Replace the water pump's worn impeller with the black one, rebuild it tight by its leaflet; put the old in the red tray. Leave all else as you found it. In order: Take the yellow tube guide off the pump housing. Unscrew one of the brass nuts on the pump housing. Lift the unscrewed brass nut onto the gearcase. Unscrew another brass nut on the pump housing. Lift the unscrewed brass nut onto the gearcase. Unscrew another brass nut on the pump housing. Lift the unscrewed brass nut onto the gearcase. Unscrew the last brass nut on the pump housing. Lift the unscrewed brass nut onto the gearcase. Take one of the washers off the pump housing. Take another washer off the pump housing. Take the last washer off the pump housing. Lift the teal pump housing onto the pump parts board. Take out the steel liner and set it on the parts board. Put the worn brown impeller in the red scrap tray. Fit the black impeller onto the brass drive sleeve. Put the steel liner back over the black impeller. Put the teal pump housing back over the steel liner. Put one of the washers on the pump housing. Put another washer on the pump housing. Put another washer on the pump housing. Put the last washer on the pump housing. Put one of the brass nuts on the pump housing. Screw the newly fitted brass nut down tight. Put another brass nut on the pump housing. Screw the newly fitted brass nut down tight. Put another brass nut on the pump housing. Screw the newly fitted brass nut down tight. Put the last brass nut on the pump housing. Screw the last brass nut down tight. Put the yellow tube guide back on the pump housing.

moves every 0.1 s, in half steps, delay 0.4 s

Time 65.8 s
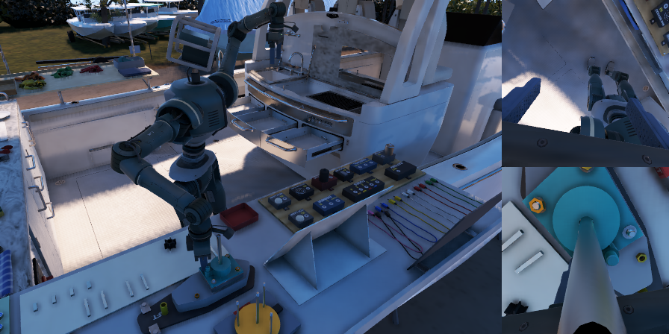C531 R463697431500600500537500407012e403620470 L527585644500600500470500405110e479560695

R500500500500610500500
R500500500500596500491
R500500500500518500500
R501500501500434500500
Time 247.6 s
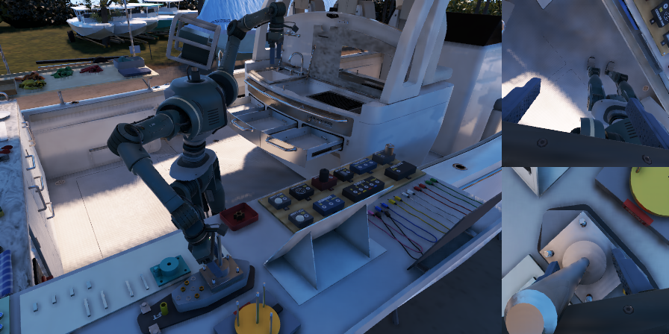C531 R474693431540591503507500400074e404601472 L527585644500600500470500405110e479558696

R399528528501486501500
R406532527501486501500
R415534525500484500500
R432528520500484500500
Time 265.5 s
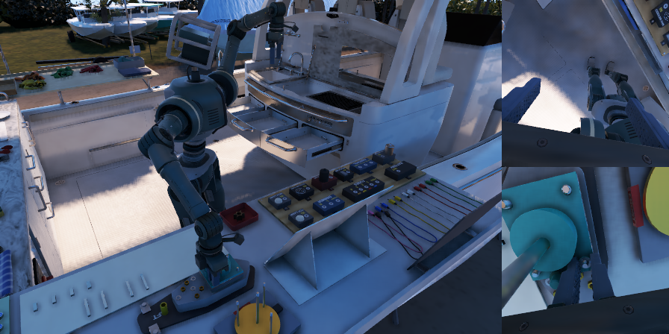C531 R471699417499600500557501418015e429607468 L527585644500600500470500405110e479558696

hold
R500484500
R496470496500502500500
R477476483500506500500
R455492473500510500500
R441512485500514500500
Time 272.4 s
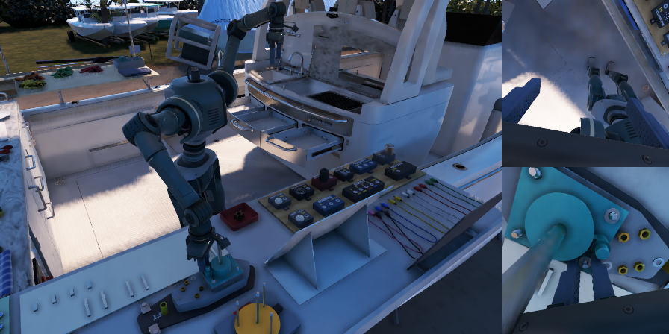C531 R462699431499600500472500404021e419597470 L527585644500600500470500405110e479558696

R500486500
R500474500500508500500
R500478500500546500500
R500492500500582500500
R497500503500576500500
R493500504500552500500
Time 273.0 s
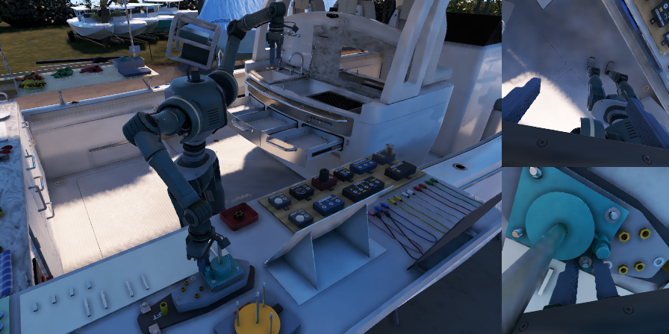C531 R462697431499600500472500404020e419595471 L527585644500600500470500405110e479558696

R487496504500540500500
R484494503500538500500
R483496502500538500500
R482498500500538500500
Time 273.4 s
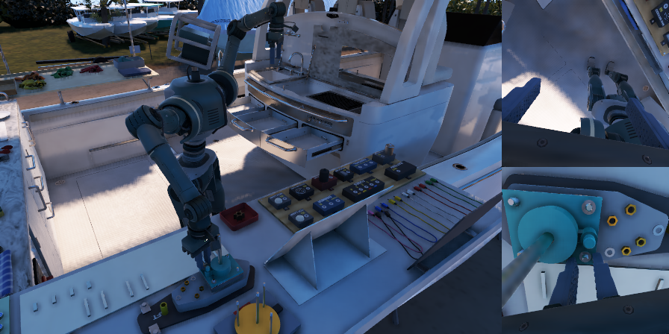C531 R462695431499600500429500429020e422591472 L527585644500600500470500405110e479558696

R480498496500538500500
R481500493500538500500
R481502490500538500500
R484504488500536500500
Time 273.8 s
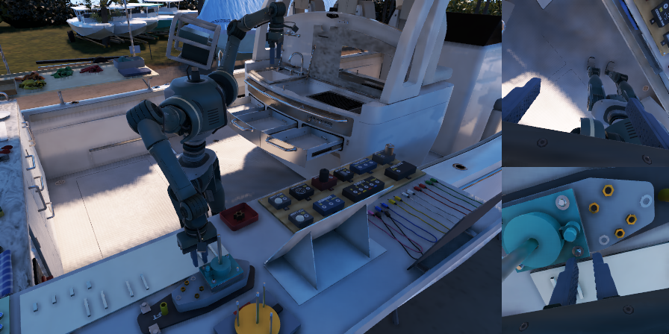C531 R458694432499600500412500453020e422588474 L527585644500600500470500405110e479558696

R487508485500538500500
R491512484500538500500
R495514486500538500500
R498516489500538500500
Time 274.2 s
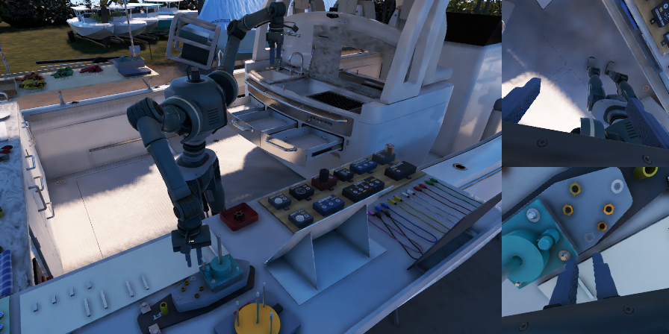C531 R454694430500600500402500481020e422587474 L527585644500600500470500405110e479558696

R502518493500538500500
R504516496500536500500
R507512499500536500500e526504499
R506508500500536500500
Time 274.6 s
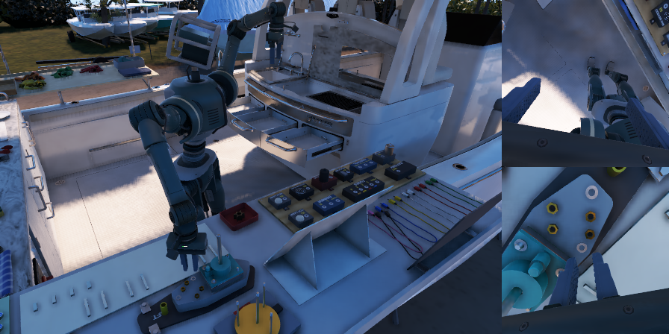C531 R452697427500600500401500511020e425589473 L527585644500600500470500405110e479558696

R504504502500522500500
hold
hold
hold
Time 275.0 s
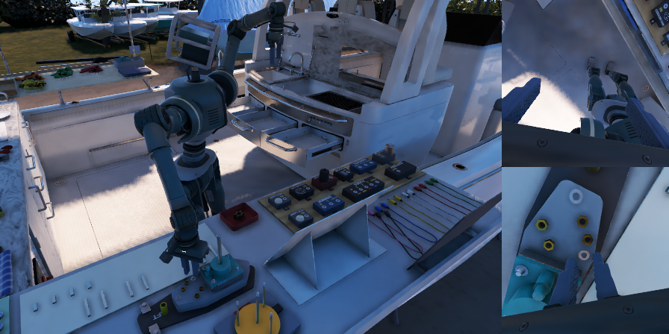C531 R453700426499600500408499538020e429591472 L527585644500600500470500405110e479558696

R499514499
R499528499
R497528500
R499516499
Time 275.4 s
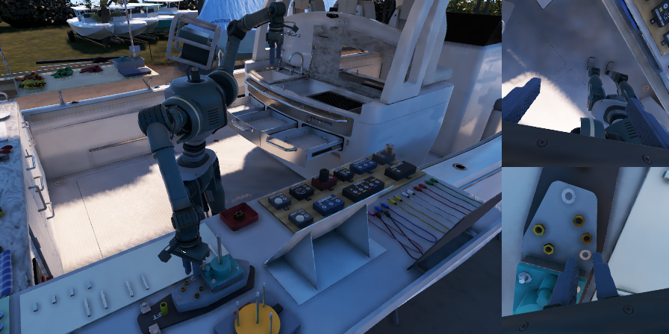C531 R453700426499600500410499544020e430591472 L527585644500600500470500405110e479558696

R500508500
hold
R500502500
R500502500500500500490
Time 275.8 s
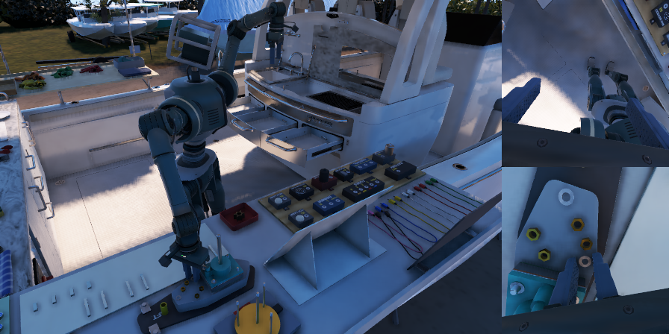C531 R453705426499600500410499544020e430594471 L527585644500600500470500405110e479558696

hold
hold
hold
R500502500500500500495
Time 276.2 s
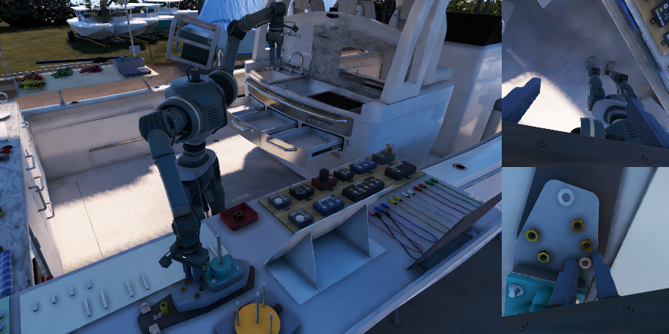C531 R453705426499600500410499544015e430595471 L527585645500600500470500405110e479558696

R500500500
R500496500
R500492500
R500490500
R500488500
R501486499
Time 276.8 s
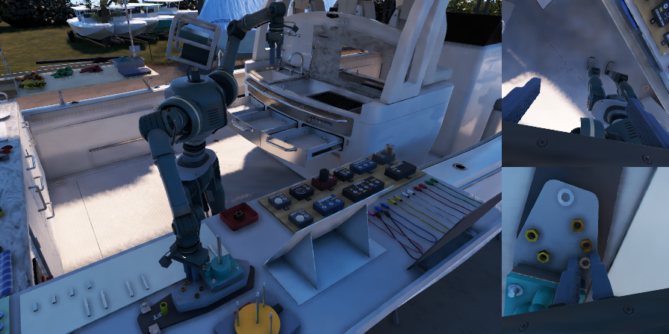C531 R453705426499600500410499544014e430594471 L527585644500600500470500405110e479558696

R500490500
hold
hold
hold
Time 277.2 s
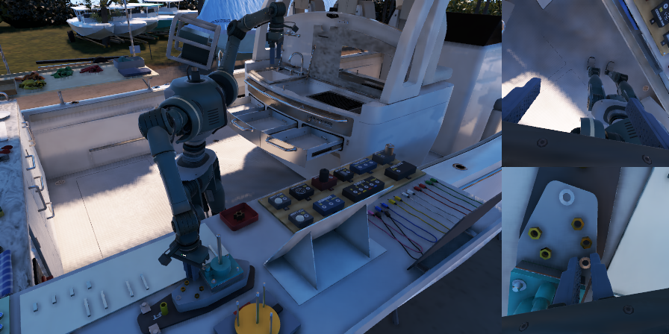C531 R453703426499600500410499544014e430592472 L527585644500600500470500405110e479558696

R496480501
R494458505
R497438521
R502428536
R527432545
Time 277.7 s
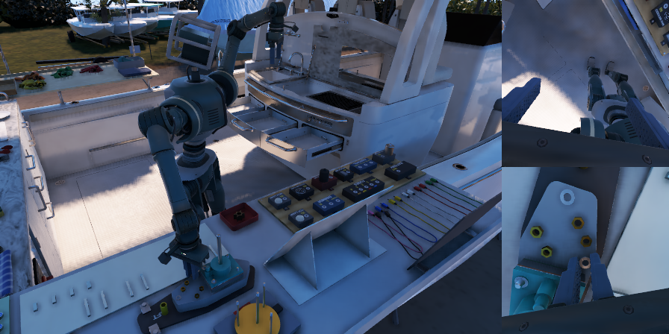C531 R453702426499600500410499544014e429591472 L527585644500600500470500405110e479558696

R555444550
R578464546
R590488538e548492511
R588514526e544516495
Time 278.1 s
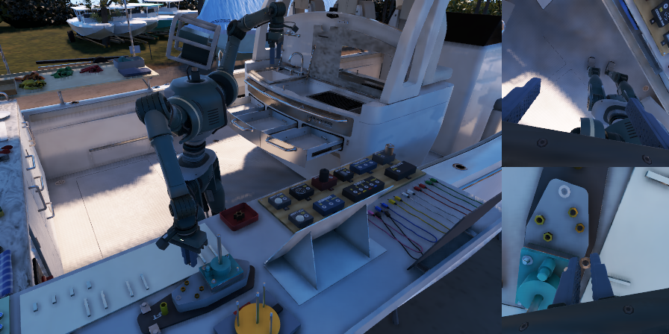C531 R453688431500600499410500544014e429577479 L527585644500600500470500405110e479558696

R577532517e539532484
R548542508e521538479
R523540501e510532481
R507524499
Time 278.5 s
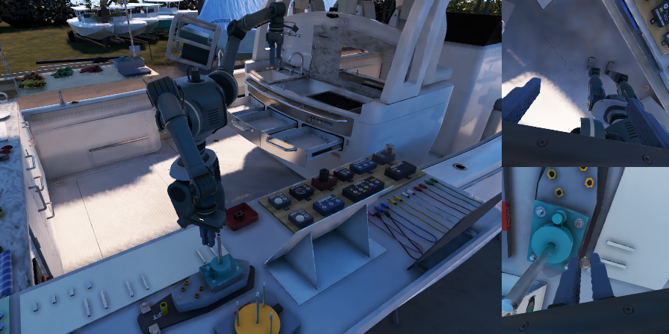C531 R471682441499600500410499544014e439575483 L527585644500600500470500405110e479558696

R500508500500500500500
hold
hold
R499512499
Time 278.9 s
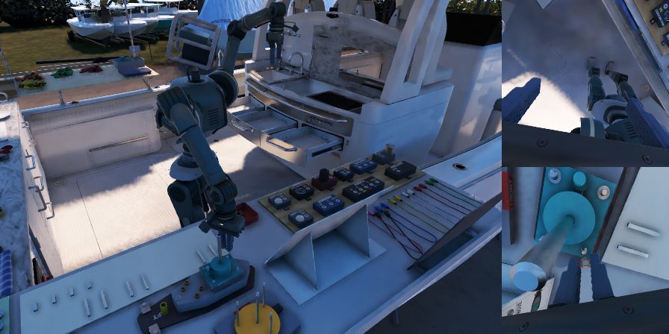C531 R480690442499600500410499544014e443581479 L527585644500600500470500405110e479558696

R497524497
R499524499
R501518499
R500514500
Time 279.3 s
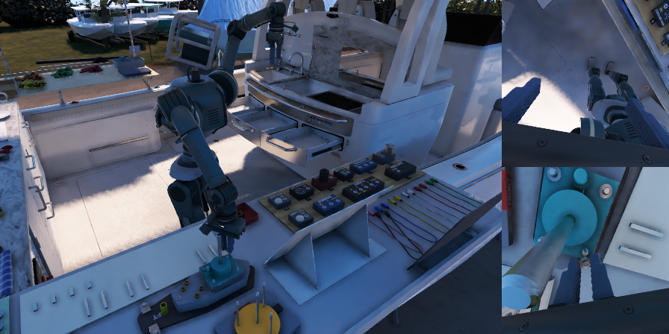C531 R480691442499600500410499544014e443582479 L527585644500600500470500405110e479558696

R500510500
R500512500
R500514500
R500510500
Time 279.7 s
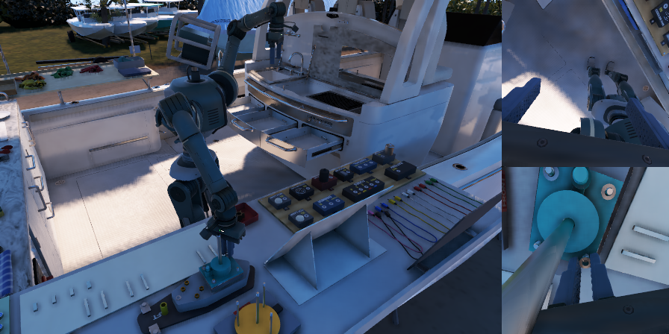C531 R479696442499600500410499544014e445585477 L527585644500600500470500405110e479558696

R500506500500500500510
R500502500500500500506
hold
hold
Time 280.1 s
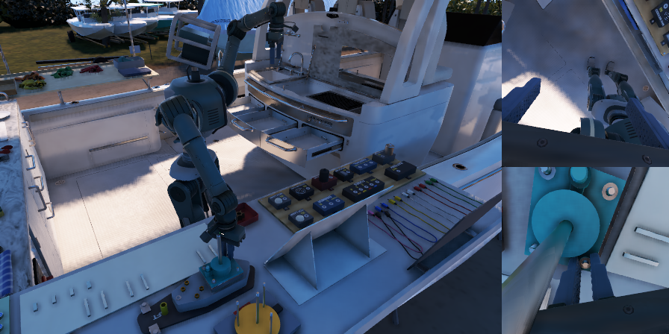C531 R479698442499600500410499544014e445586477 L527585644500600500470500405110e479558696

hold
hold
R497484500500502500500
R493464504
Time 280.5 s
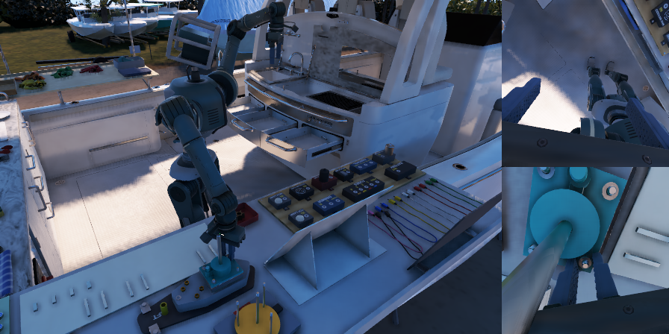C531 R479699442499600500410499544020e445586477 L527585644500600500470500405110e479558696

R475454514500504500500
R450456526500506500500
R429462520500508500500
R419472502500508500500
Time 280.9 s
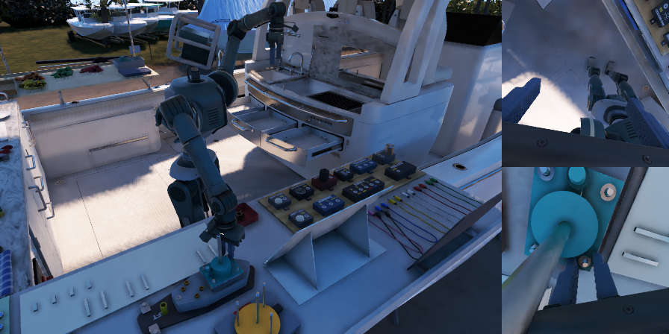C531 R479695442499600500411499545020e444583478 L527585644500600500470500405110e479558696

R425490470501508501500
R438506440501508501500
R454518421500508500500
R467524415500508500500
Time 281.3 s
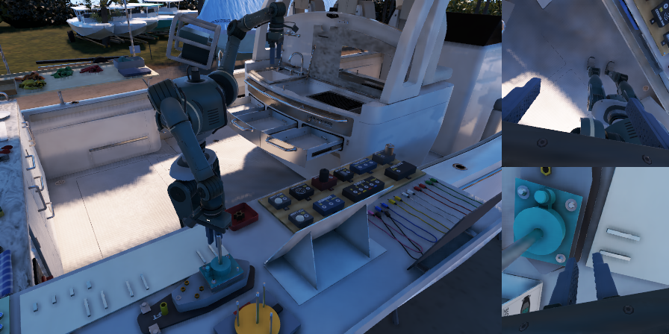C531 R465686446500600500413500550020e433574482 L527585645500600500470500405110e479558696

R472530415500508500500
R474532416499508501500
R473534422499510501500
R473536430500510500500
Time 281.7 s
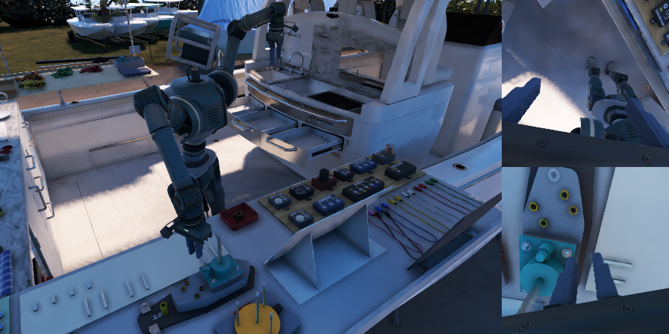C531 R454689430500600500416500555020e426582476 L527585644500600500470500405110e479558696

R473530449500508500500
R477522465497508500500
R487512482
hold
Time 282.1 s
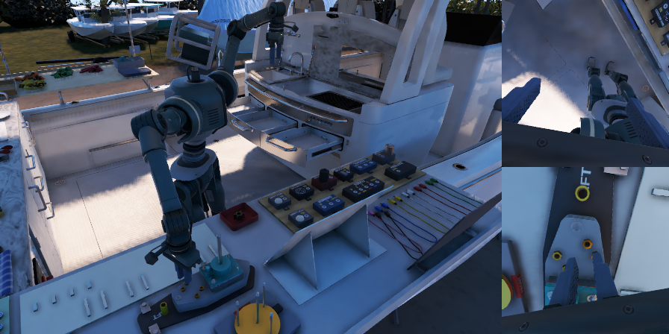C531 R448697413499600501420499561020e424599469 L527585644500600500470500405110e479558696

R501500499500500500500
hold
hold
R501516501
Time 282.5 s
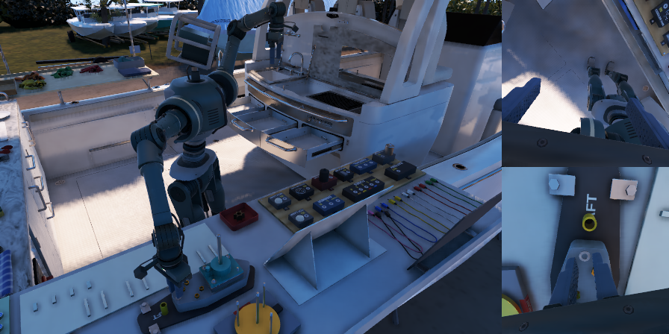C531 R444700408499600500423499563020e424604468 L527585644500600500470500405110e479558696

R503530503
R501528501
R500516500
R500508500
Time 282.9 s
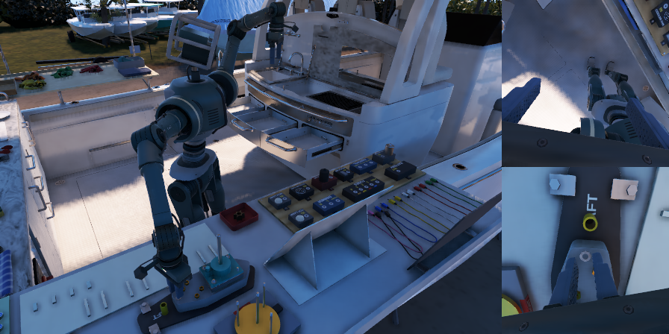C531 R445701408499600500423499563020e424606468 L527585644500600500470500405110e479558696

R501504501
hold
hold
R501502501500500500489
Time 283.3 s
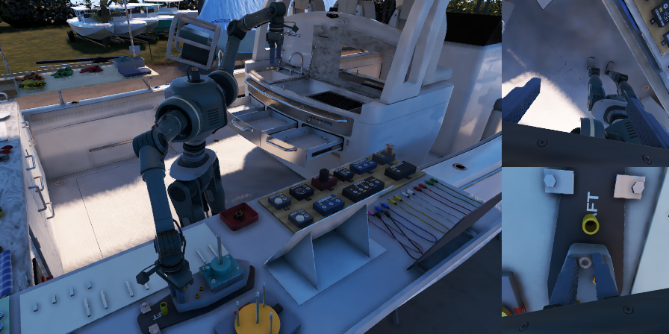C531 R445706408499600500423499563020e425609467 L527585644500600500470500405110e479558696

hold
hold
hold
hold
R500500500500500500495
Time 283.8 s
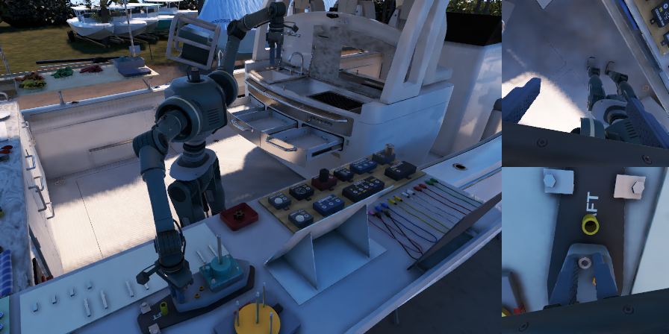C531 R445706409499600500423499563014e425608467 L527585644500600500470500405110e479558696

R499498499
R500494497
R500490500
R500486500
R500484500
hold
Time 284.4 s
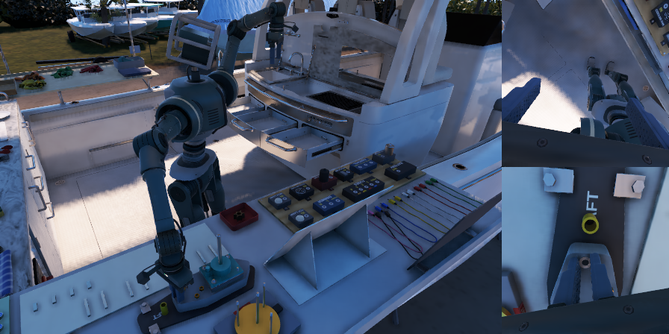C531 R445705408499600500423499563014e425608467 L527585644500600500470500405110e479558696

hold
hold
R500500500
R500496500
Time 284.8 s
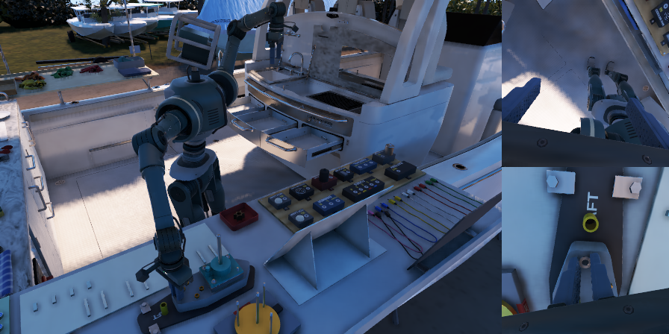C531 R445702408499600500423499563014e424606468 L527585644500600500470500405110e479558696

R507480499500504500500
R518462500500508500500
R544450504500510500500
R566446511501510499500
R581446519500510500500
